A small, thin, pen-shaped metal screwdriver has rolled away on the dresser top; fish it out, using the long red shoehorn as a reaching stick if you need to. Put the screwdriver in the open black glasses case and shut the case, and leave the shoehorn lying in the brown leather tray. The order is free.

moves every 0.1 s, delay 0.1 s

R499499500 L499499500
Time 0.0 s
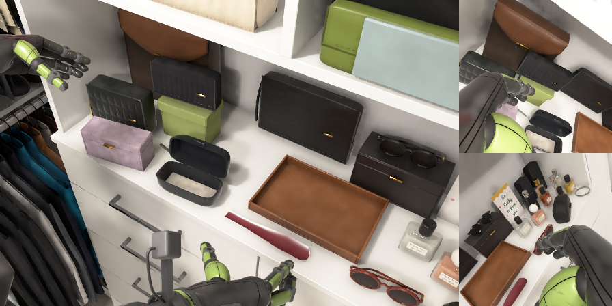C545 R506638335514548586597511479096t515488623i521606624m504606625r487607622l472604602e493655239 L431619417586549484497474404096t515512623i521394624m504394625r487393622l472396602e362655425

Rm500498500
Ri498500500m500481499r500489501l500498501
Ri496500500m500456485r500458494l502476507
Ri495500500m502445462r502437467l506446496
Rm502460457r503450448l507440468
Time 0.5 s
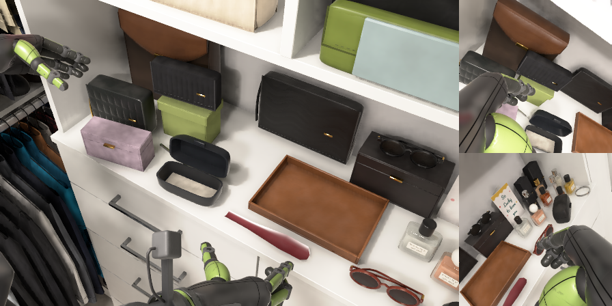C545 R506638335513548586597511479085t515488623i518605624m504571617r487576620l473588608e493655239 L431619417586549484497474404096t515512623i521394624m504394625r487393622l472396602e362655425

Ri498500500m502483470l505463455
Rl501490465
Rm500499494l500500486
Rt500501500i500499500m500500495r500501495l500501494
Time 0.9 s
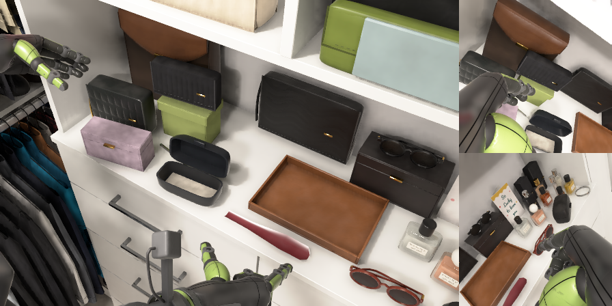C545 R506638335514548586597511479071t515488623i515605624m506543579r490539571l478538564e493655239 L431619417586549484497474404096t515512623i521394624m504394625r487393622l472396602e362655425

R501504505498498499500t500512501i500489501
R504511513496494498500t500515501i500487501
R507517520493491496500t500515501i500485501
R510520524491488495500t500513500i500486500
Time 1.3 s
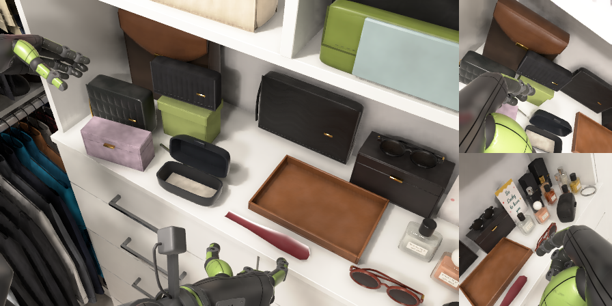C545 R508642340509553584599506486050t515502624i515591625m506543574r490540566l479539560e496656241 L431619417586549484497474404096t515512623i521394624m504394625r487393622l472396602e362655425

R510521525490486495500t500503500i500497500 L499500501
R509520524490486495500t500513500i500489500m500500499r500500498l500500499
R509518523490486495500t500505500i500495500m500501500r500500499l501500500
R508517523490486494500m500500501r500500501
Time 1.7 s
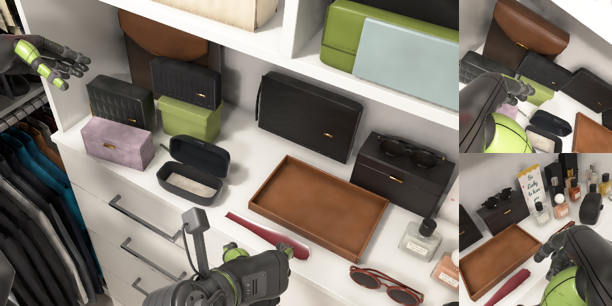C545 R512652350496566575600498507032t515514625i515579625m506544574r490540565l479539559e503657246 L431619417586549484497474404096t515512623i521394624m504394625r487393622l472396602e362655425

R508516522490486494500t500506499i500492499m501500500r500500501
R507515521490486495500t501518497i501481497m500500497r500500498l500500498
R507515521490486495500t500499500i500502500m500500499r499500500l499500500
R507516521490486494500m500500501
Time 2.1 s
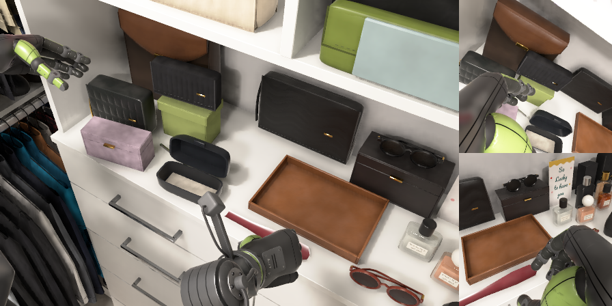C545 R516660360487578562595493529016t516524623i516567624m506544572r490540565l479539559e506654252 L431619417586549484497474404096t515512623i521394624m504394625r487393622l472396602e362655425

R507516520490486494500m500500502r500500501l500500501
R507515520490486495500
R506515520490486495500
R506516520490487495500
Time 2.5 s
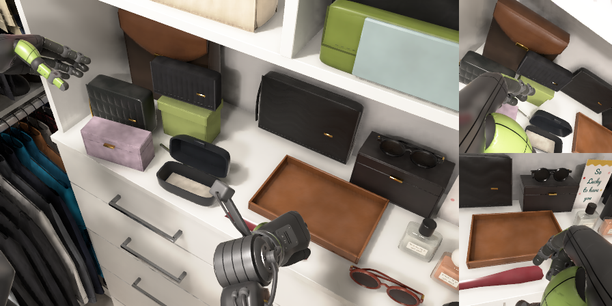C545 R519668368482588545586492550032t515514624i515579625m506544574r490540566l478539560e508649260 L431619417586549484497474404096t515512623i521394624m504394625r487393622l472396602e362655425

R506516519490487494500
R506516519490486494500
R506516519490486495500
R506517519490486495500
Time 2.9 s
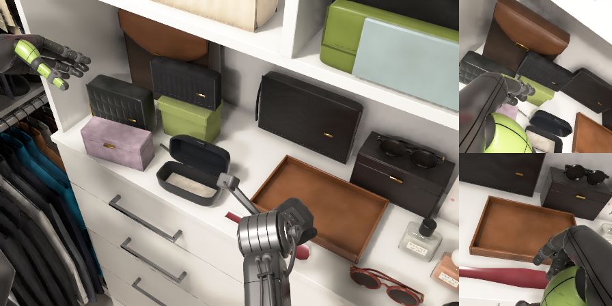C545 R522675376482594529575494566032t515514624i515579625m506544574r490540566l478539560e510646268 L431619417586549484497474404096t515512623i521394624m504394625r487393622l472396602e362655425

R505519518491486495500
R504520517491487495500
R503517514492489495500
R502514510494492496500
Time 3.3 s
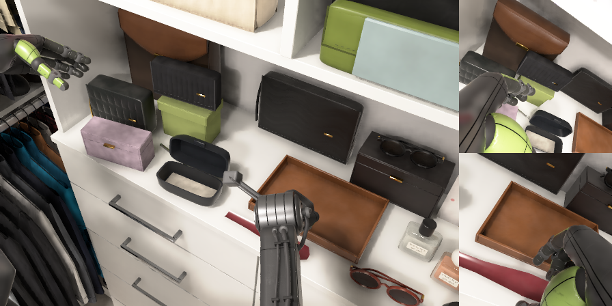C545 R525683383485598511560500580032t515514624i515579625m506544574r490540566l478539560e512643280 L431619417586549484497474404096t515512623i521394624m504394625r487393622l472396602e362655425

R501508506497495498500
hold
R499499499
hold
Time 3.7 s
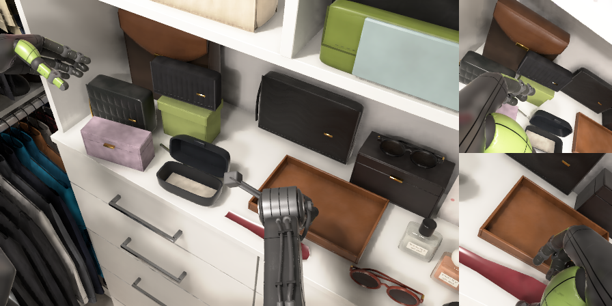C545 R526687385488599506554502584032t515514624i515579625m506544574r490540566l478539560e513643285 L431619417586549484497474404096t515512623i521394624m504394625r487393622l472396602e362655425

hold
hold
hold
R498498499
hold
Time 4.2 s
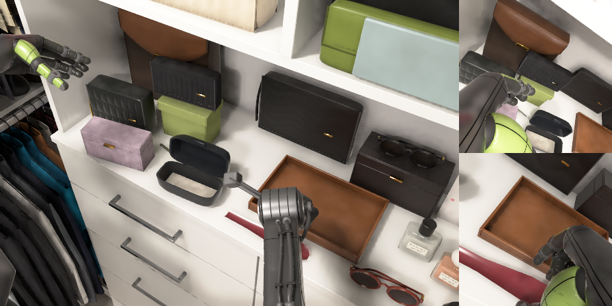C545 R526687385488599506555502584032t515514624i515579625m506544574r490540566l478539560e513643285 L431619417586549484497474404096t515512623i521394624m504394625r487393622l472396602e362655425

hold
hold
hold
R498501499
R498503498
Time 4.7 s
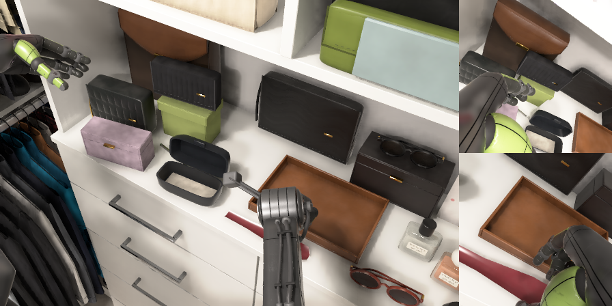C545 R525687385488599506555502584032t515514624i515579625m506544574r490540566l478539560e513643285 L431619417586549484497474404096t515512623i521394624m504394625r487393622l472396602e362655425

R498504497
R498504498
R498505499
R499505499
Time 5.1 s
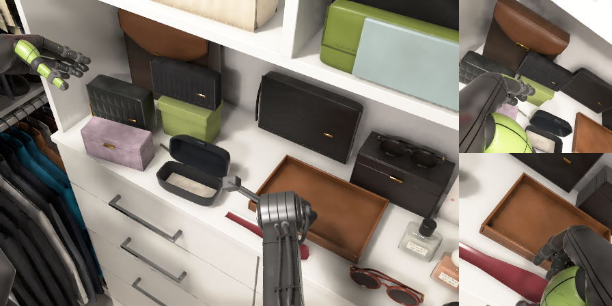C545 R525689385487599506555502584032t515514624i515579625m506544574r490540566l478539560e513644284 L431619417586549484497474404096t515512623i521394624m504394625r487393622l472396602e362655425

R499505499
R499504500
R498504500
R498505499
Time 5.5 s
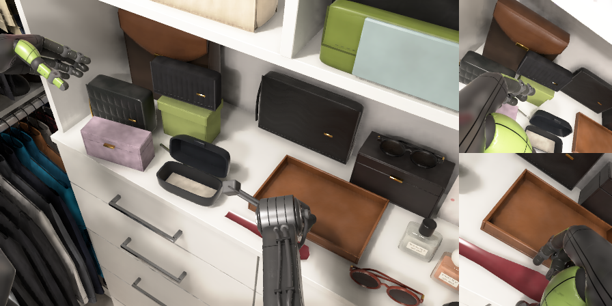C545 R525691385488599506555502584032t515514624i515579625m506544574r490540566l478539560e514644284 L431619417586549484497474404096t515512623i521394624m504394625r487393622l472396602e362655425

R499505499
R499504499
R499504499
R499504499
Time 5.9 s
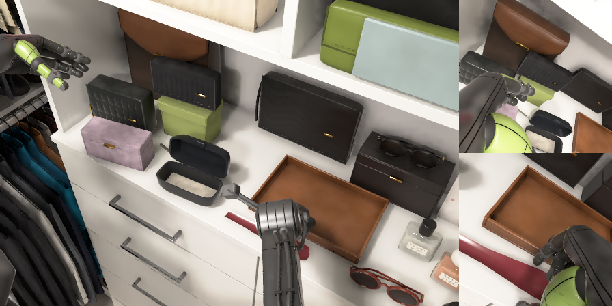C545 R525694385488599506555502584032t515514624i515579625m506544574r490540566l478539560e514645284 L431619417586549484497474404096t515512623i521394624m504394625r487393622l472396602e362655425

R498504500
R498505500
R499505499
R499505499
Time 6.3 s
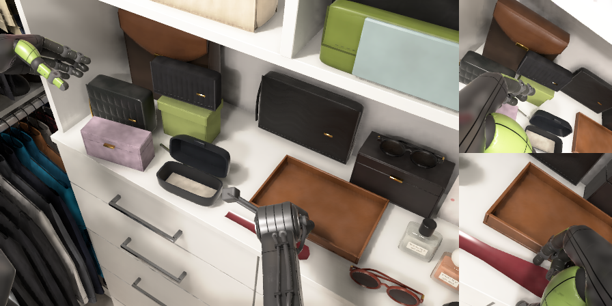C545 R525697385488599506555502584032t515514624i515579625m506544574r490540566l478539560e515646284 L431619417586549484497474404096t515512623i521394624m504394625r487393622l472396602e362655425

R499504499
R499499499
hold
Ri499500500
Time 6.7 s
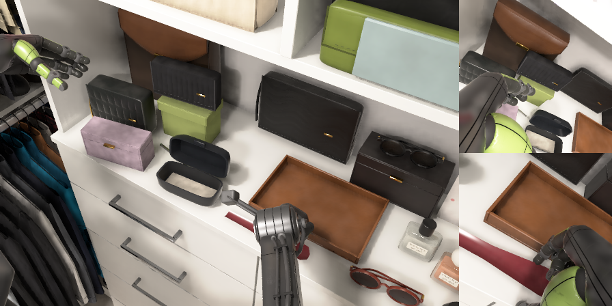C545 R525697385488599507555501584032t515514624i515579625m506544574r490540566l478539560e515646284 L431619417586549484497474404096t515512623i521394624m504394625r487393622l472396602e362655425

hold
hold
hold
R499499499t500505500i500495500
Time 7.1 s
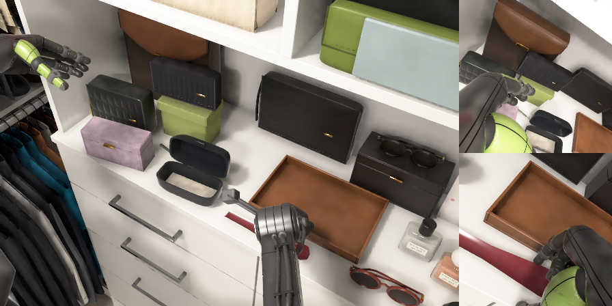C545 R525697385488599506555501584032t515514624i515579625m506544574r490540566l478539560e515646284 L431619417586549484497474404096t515512623i521394624m504394625r487393622l472396602e362655425

hold
R499499499t500505500
Rt500504500i500495500
Rt500504500
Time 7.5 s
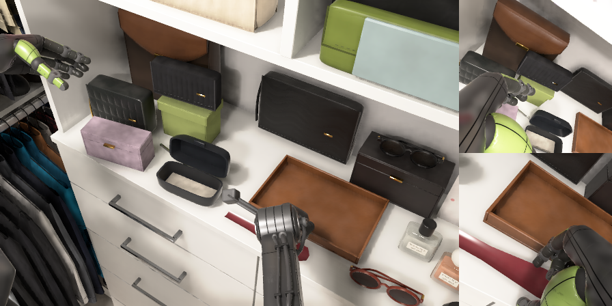C545 R525697385488599506555502584024t515519624i515574625m506544574r490540566l478539560e515646284 L431619417586549484497474404096t515512623i521394624m504394625r487393622l472396602e362655425

Rt500504500i500496500
Rt500504500i500495500
Rt500504500
Rt500504500i500495500
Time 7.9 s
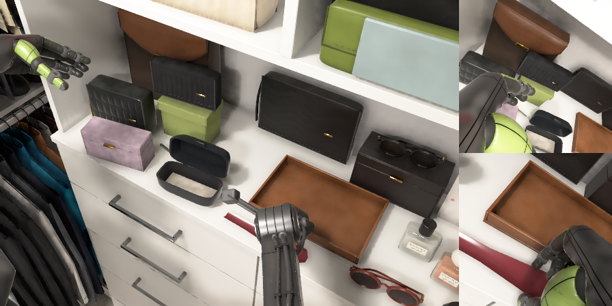C545 R525697385488599506555502584018t515524624i515570625m506544574r490540566l478539560e515646284 L431619417586549484497474404096t515512623i521394624m504394625r487393622l472396602e362655425

Rt499504500i500495500
Rt500501500i501498500
R499500499t500506498i501493498m500500499r500500499l501500499
R499501499t501512497i502488497m500500497r500500497l501500497
Rt501514496i502486496
R498501499i502486496m500500497r500500497l501500497
